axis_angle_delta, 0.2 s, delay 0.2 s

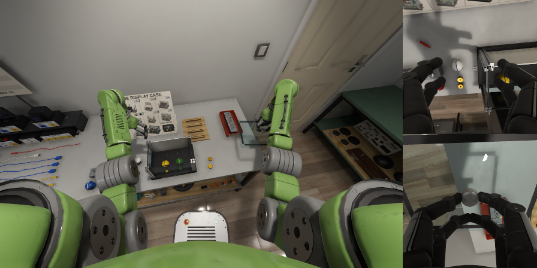R 568 -344 223, 0 0 -100, 0 100 0, 20, tips 18 -17 145, 18 19 146, -18 5 141, -18 -4 141. L 530 361 203, -1 -1 -100, 6 -100 1, 87, tips 18 51 146, 18 -52 147, -18 -51 147, -18 51 147. Base. Head 0 55. Camera 109 2 821, 57 0 -82, 0 -100 0

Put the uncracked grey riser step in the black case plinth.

right position: -0.1 0.1 0.2; gripper: 0.5; thumb: 0.0 3.4 -2.1; index: 0.1 -5.0 -3.7; middle: 0.0 -3.2 -2.4; ring: 0.0 3.3 -2.4
left position: -0.1 0.2 0.0; rotation: 0.99 -0.11 0.03 0.3; gripper: 8.6; thumb: 0.0 0.0 0.0; index: 0.0 0.0 0.0; middle: 0.0 0.0 0.0; ring: 0.0 -0.1 0.0
base: -5.5 7.0 8.4
head: -0.1 0.0
